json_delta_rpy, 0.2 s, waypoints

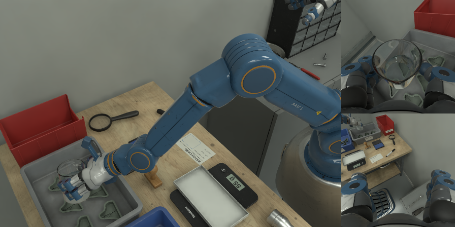R 391 -83 376, 40 70 -59, 85 -53 -5, 115, tips 0 -72 116, 15 70 117, -15 70 117. L 366 742 161, 55 65 -53, 63 -73 -24, 62, tips 0 43 116, 15 -42 117, -16 -41 117. Camera -191 842 874, 59 -42 -69, -58 -82 0

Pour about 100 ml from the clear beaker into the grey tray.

{"right": {"position": {"x": -0.1, "y": -0.4, "z": 0.0}}, "left": {"position": {"x": -1.4, "y": 1.7, "z": 1.7}, "rotation": {"roll": 0.3, "pitch": 0.1, "yaw": 0.2}, "grip": 0.41, "thumb": {"thumb_x": 0.0, "thumb_y": -12.0, "thumb_z": -2.7}, "index": {"index_x": 0.4, "index_y": 10.2, "index_z": -1.5}, "middle": {"middle_x": 0.4, "middle_y": 9.7, "middle_z": -1.8}}}
